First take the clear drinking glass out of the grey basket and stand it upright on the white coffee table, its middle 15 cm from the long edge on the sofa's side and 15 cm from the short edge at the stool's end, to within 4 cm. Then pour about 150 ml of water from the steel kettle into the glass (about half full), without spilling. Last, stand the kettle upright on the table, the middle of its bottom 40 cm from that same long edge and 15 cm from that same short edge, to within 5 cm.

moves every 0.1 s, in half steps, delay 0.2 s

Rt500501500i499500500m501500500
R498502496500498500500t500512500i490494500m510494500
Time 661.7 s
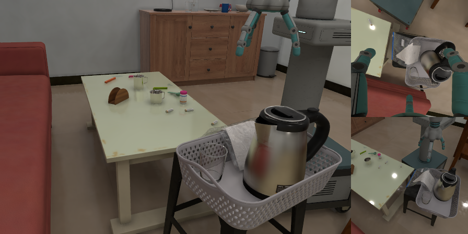C523 R567538481500600500518500402184t500394679i591553679m409553679e625400541

R494506491500492500500
R487512484501486503500t500511499i491495499m509495499
R481516478499482504500t500507499i491495499m509495499
R477522473501478506500t500506500i490495500m510494500
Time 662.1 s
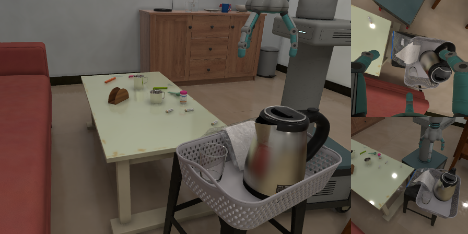C523 R566539480500600500522500402169t500406679i582547679m418547679e625400540

R472526467501472506500t500506500i490494500m510494500
R469530460501468506500t500506500i489494500m511494500
R465530458500466507500t500507500i490494500m510494500
R465532458500464507500t500508500i490494500m510494500
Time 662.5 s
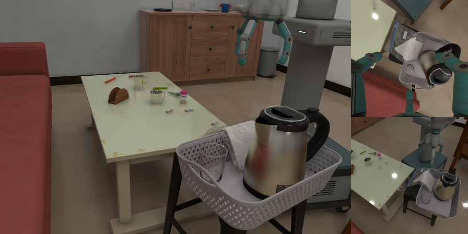C523 R562543474497600501537502407149t500413679i572542679m428542679e621405534

R465532458500464507500t500508500i490494500m510494500
R465532455500466507500t500509500i490494500m510494500
R465532455499466509500t500509500i496497500m504497500
R465534458499464509500t500509500i496498500m504498500
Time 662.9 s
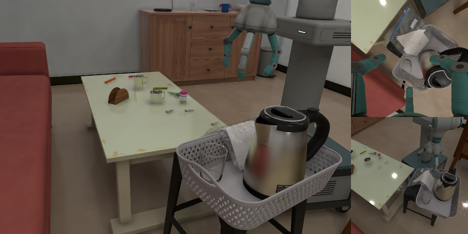C523 R553551464491600500564505423121t500423679i559534679m442534679e617413526

R465534458500464507500t500509500i498499500
R465534458500466507500t500499500
R468538462500468507500t500508499i487492498m513492498
R470544466500468507500t500505500i499499500m501500500
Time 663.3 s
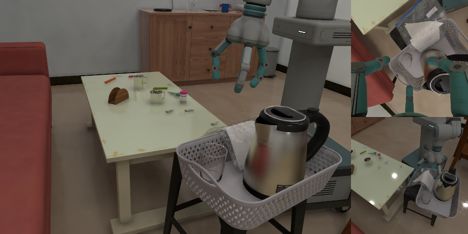C523 R545559454486599497582510443107t500434679i554531679m446531679e612422519

R473548468498468506500t500512499i489493498m511493498
R475552469498470506500t500501501i506504501m494503501
R475556472500472507500
R479556474500474507500
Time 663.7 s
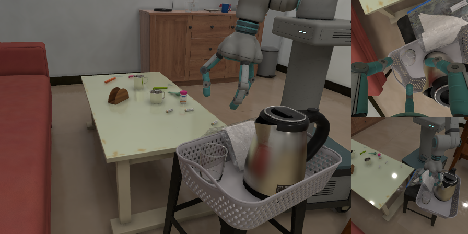C523 R538569446483598494593514466090t500442678i546526678m454527678e608432513

R479554477498474506500i503502500
R483548479499478504500m499501500
R485542483499482504500
R489532488498486503500
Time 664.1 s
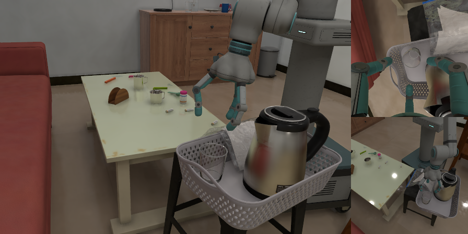C523 R533582440481598491597518485102t500439679i553531679m447530679e605444508

R491524492499490502500
R494512494499494502500
hold
hold
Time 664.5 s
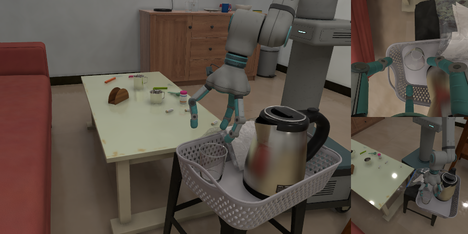C523 R531588437480597489598520495102t500439679i553531679m447530679e603452506

R500500500500500500500
hold
R500504500500498500500
R499512502498496499500
R501524503497494498500
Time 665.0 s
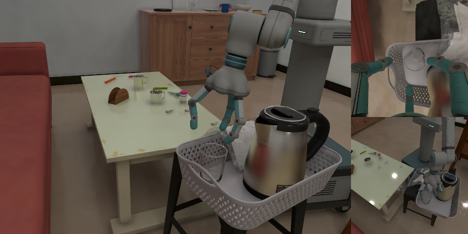C523 R531589437480597489598520496102t500439679i553531679m447530679e603453505

R501532503497494498500
R499540502498494499500
R499544502498496499500
R502544501
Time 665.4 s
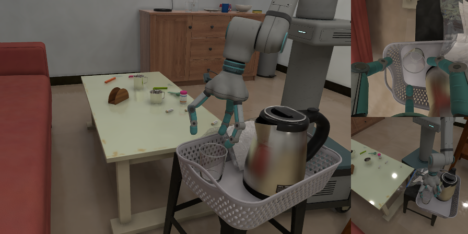C523 R531594437481597486598519499102t500439679i553531679m447530679e602456505

R500542500
R500542500
R500538500
R500530500
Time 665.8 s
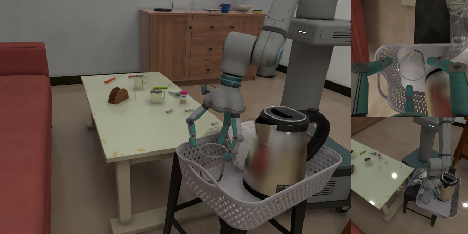C523 R531602438482597486598518501102t500439679i553531679m447530679e600464504

R500522500
R500512500
hold
hold
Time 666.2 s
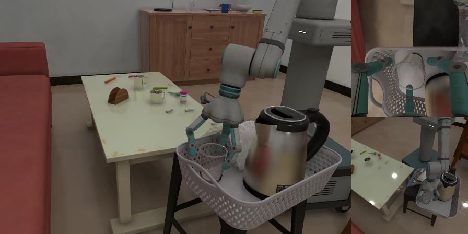C523 R531610438482597486598518501102t500439679i553531679m447530679e600470504

Rt500502500i499499500m501499500
Rt500512500i490494500m510494500
R500500500t500512500
Rt500513500i490494500m511494500
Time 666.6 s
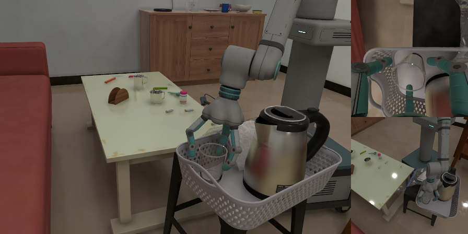C523 R531611438482597485598518501102t500439679i553531679m447530679e600470504

Rt500513500i490494500m511494500
Rt500512500i490494500m511494500
Rt500502499i498499499m502499499
Rt500513494i483490493m516490493
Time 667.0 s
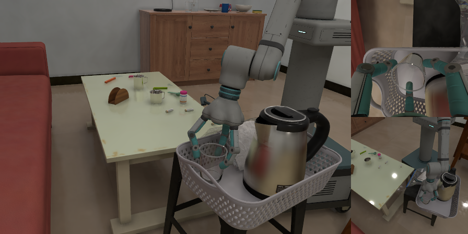C523 R531611438482597485598518501075t500454680i542524679m458524679e600470504

Rt500525489i469482485m530482485
Rt500532486i462478480m538478479
Rt500530487
hold
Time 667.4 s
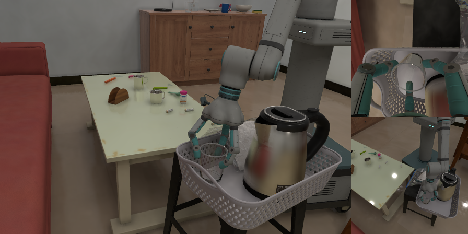C523 R531611438482597486598518501071t500456679i541524679m460523679e600470504

Rm536478481
Ri462478480
hold
hold
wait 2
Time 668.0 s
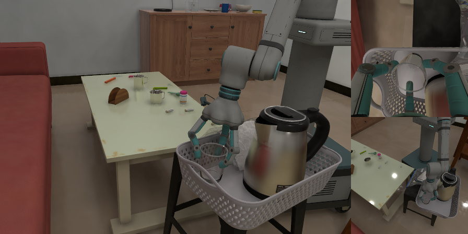C523 R531611438482597485598518501070t500457678i541524678m461523678e600470504

R500496500
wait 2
R500496500
R500486500
R500474500
R500460500
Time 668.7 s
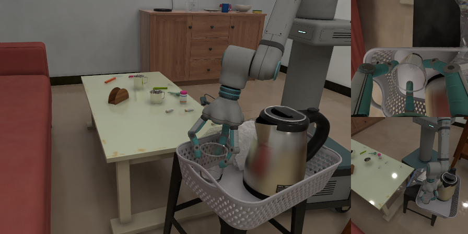C523 R531611438482597485598518501070t500457678i541524678m461523678e600470504

R500446500
R501432498
R500424500
R500422500
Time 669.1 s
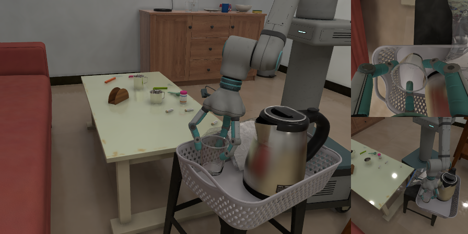C523 R531605438482597485598518501070t500457678i541524678m461523678e600463504

R500424500
R500434500
R500442500
R500456500
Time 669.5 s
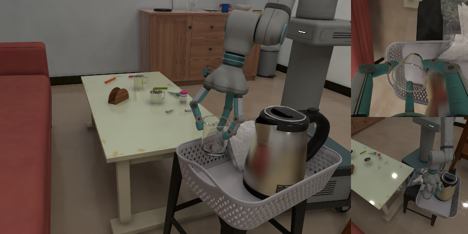C523 R531586437482597485598519501070t500457678i541524678m461523678e602450507

R500470500
R502484501
hold
hold
